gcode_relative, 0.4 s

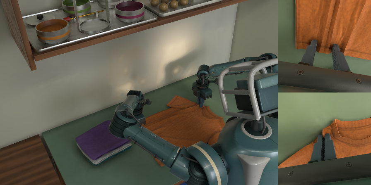R 529 -203 14, 0 0 -100, -100 2 0, 3. L 543 190 15, 1 -1 -100, -100 4 -1, 33. Base. Camera -451 717 1075, 70 -39 -59, -51 -86 -4

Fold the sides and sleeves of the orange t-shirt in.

T1 G91 G1 X0.0 Y0.0 Z0.0 A0.0 B0.0 C0.0 S0.0
T2 G91 G1 X0.3 Y-0.4 Z0.2 A0.0 B-0.2 C0.0 S42.5
